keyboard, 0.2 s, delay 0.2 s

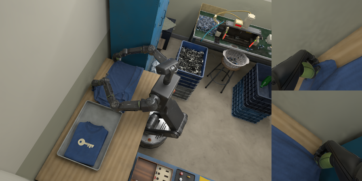R -84 1668 1451, -2 100 2, -93 -3 36, 0, tips 15 49 120, 19 60 126, 3 54 124, -13 52 122, -28 54 110. L -275 1658 1081, -12 99 3, 94 12 -31, 0, tips 18 -46 121, 22 -61 126, 4 -56 124, -13 -52 121, -27 -54 109. Base. Camera 2490, 8 84 53, 100 -9 0

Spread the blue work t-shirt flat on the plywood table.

R> d1 r4 i1 j2 L> a4 r10 w2 i1 j3 little 0 2 0
